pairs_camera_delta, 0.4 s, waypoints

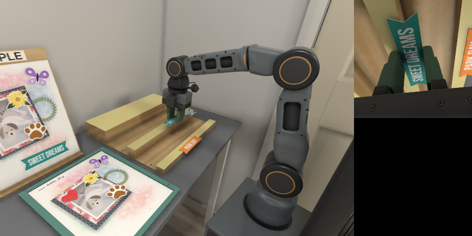R -6 -5 767, -8 89 46, 84 31 -44, 29. Base. Camera 416, 8 -89 -45

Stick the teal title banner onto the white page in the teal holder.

position x=-30 y=+63 z=-126 rotation rx=-0.2 ry=+0.0 rz=+0.0 grip=-4
